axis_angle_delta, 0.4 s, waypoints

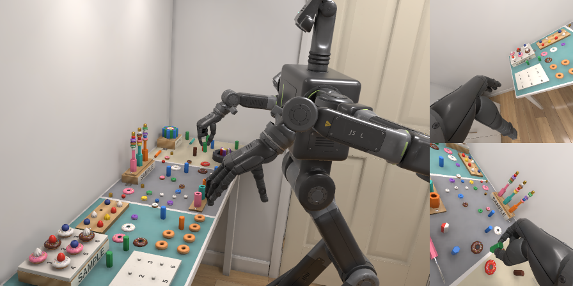R 289 -417 926, 0 0 -100, 98 21 0, 3, tips 15 35 124, 15 61 126, 7 45 63, -10 42 56, -22 41 51. L 275 439 1113, 0 0 -100, -100 0 0, 96, tips 15 12 123, 21 -106 124, 4 -106 125, -13 -107 122, -28 -104 102. Base. Camera 409 1195 1503, -9 -94 -33, -99 8 7

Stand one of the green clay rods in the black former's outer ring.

right position: -9.0 -14.4 -0.9; rotation: -0.47 0.23 0.85 1.0; gripper: 0.0; thumb: 0.0 0.8 -0.3; index: 0.1 -0.8 -0.2; middle: 0.0 0.0 0.0; ring: 0.0 0.0 0.0; little: 0.0 0.0 0.0
left position: 0.1 0.0 0.0
base: 0.0 0.0 0.0
